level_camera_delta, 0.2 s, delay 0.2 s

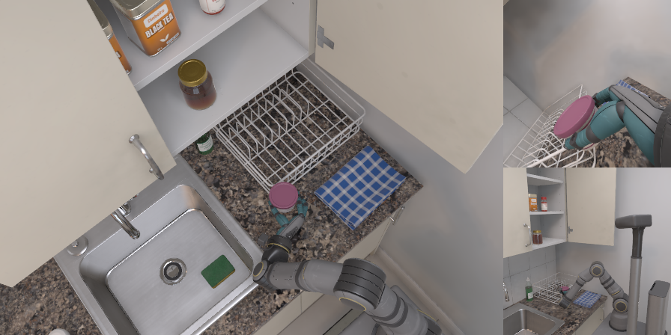R -28 1266 482, -29 15 95, 96 5 28, 63, tips 12 0 105, 17 77 108, 3 74 105. Camera 2341, -9 91 42, 100 9 0

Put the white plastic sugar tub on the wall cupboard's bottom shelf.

R503382502501500500484t500517501i500495501m500489499
